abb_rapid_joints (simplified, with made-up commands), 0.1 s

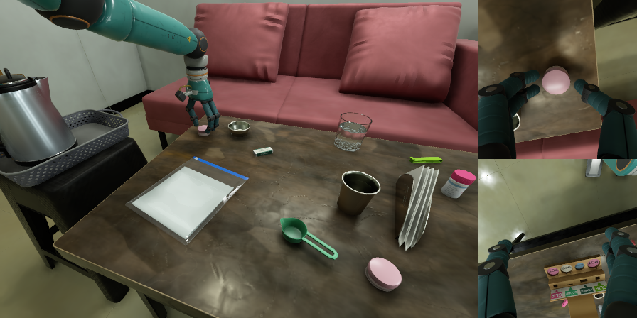R joints -12 147 -10 143 43 -19 14, 270 -346 138, -1 0 -100, -1 100 0, 126, tips 0 -75 146, 12 74 147, -12 74 147. L joints 76 60 -44 42 -104 73 82, 597 495 32, 0 0 -100, 6 100 0, 49, tips 0 33 145, 12 -33 146, -12 -33 146. Torso joints 279. Base. Head 34 36. Camera 157 50 335, 67 46 -58, 57 -82 0
T_ROB_R: MoveAbsJ [-11.7,146.8,-10.4,143.3,43.3,-18.9,14.0], v10, fine, tool0;
T_ROB_R: g_MoveTo 126.1;
T_ROB_R: Set_thumb [0.0,-74.9,145.6];
T_ROB_R: Set_index [11.5,73.7,146.7];
T_ROB_R: Set_middle [-11.5,73.7,146.7];
T_ROB_L: MoveAbsJ [75.5,59.7,-44.1,42.3,-104.5,72.5,82.3], v10, fine, tool0;
T_ROB_L: g_MoveTo 48.6;
T_ROB_L: Set_thumb [0.0,32.8,145.3];
T_ROB_L: Set_index [11.5,-32.9,146.5];
T_ROB_L: Set_middle [-11.5,-32.9,146.5];
Set_torso [278.8];
Set_base [0.0,0.0,0.0];
Set_head [34.4,35.6];

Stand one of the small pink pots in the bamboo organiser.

T_ROB_R: Set_index [11.5,73.6,146.8];
T_ROB_R: Set_middle [-11.5,73.6,146.8];
T_ROB_L: MoveAbsJ [75.5,59.1,-44.2,41.3,-104.6,71.9,81.9], v50, fine, tool0;
T_ROB_L: g_MoveTo 53.0;
T_ROB_L: Set_thumb [0.0,35.6,145.3];
T_ROB_L: Set_index [11.5,-34.7,146.4];
T_ROB_L: Set_middle [-11.5,-34.7,146.4];
Set_base [0.0,0.1,0.0];
